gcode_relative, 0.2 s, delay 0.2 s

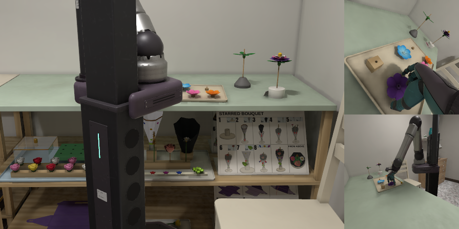R 382 248 805, -3 1 -100, 82 -57 -3, 55, tips 14 -1 124, 15 95 125, 7 43 75, -10 41 66, -21 39 60. Base. Camera -875 -860 1243, 74 59 -31, 63 -78 1

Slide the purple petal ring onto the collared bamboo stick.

G91 G1 X-0.1 Y-0.3 Z-0.4 A0.0 B0.0 C0.0 S52.7
M100 (thumb) 0.0 5.5 0.0
M100 (index) 0.0 -6.1 0.0
